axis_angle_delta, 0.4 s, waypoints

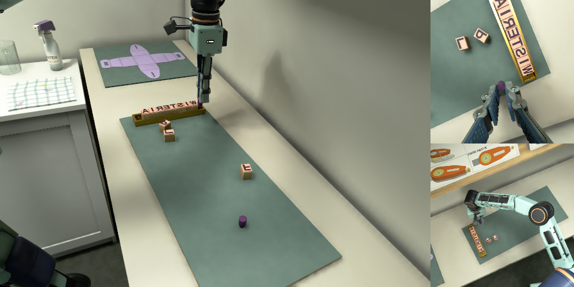R 502 385 101, -1 -1 -100, -16 99 -1, 13. Base. Camera 432 -331 476, 12 79 -60, 99 -12 5

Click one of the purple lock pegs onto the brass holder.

position: 0.1 6.1 -1.6; rotation: 0.03 -0.05 1.00 7.6; gripper: 0.0
base: 0.0 0.0 0.0
